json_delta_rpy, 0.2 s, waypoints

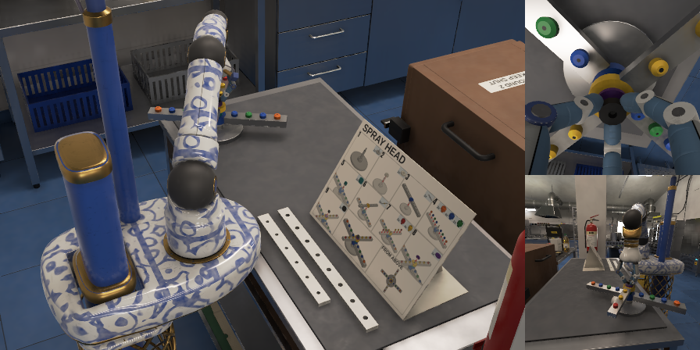R 337 550 131, -2 1 -100, -97 26 2, 20, tips 0 -19 146, 16 8 146, -16 9 146. Base. Camera -296 -1123 1206, 34 72 -61, 90 -43 0

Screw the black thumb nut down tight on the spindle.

{"arm": {"position": {"x": 0.2, "y": 0.3, "z": 0.7}, "rotation": {"roll": 0.0, "pitch": 0.0, "yaw": -18.5}, "grip": 0.04, "thumb": {"thumb_x": 0.0, "thumb_y": 10.4, "thumb_z": -5.0}, "index": {"index_x": -15.0, "index_y": -7.4, "index_z": -8.1}, "middle": {"middle_x": 15.6, "middle_y": -9.0, "middle_z": -8.7}}}
